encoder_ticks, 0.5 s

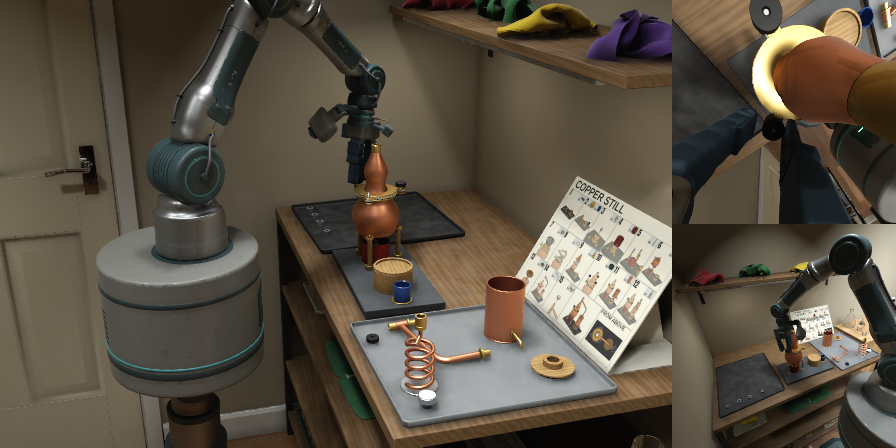R joints -28 28 105 -1 57 -99, 460 227 229, -14 -10 -98, -77 -61 17, 34. Torso joints 272. Base. Camera -52 -1567 825, 23 90 -36, 97 -26 -2
1724,2362,3243,2031,2699,920,34,272,0,0,2048

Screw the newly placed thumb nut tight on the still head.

1711,2351,3260,1979,2675,679,34,272,0,0,2048
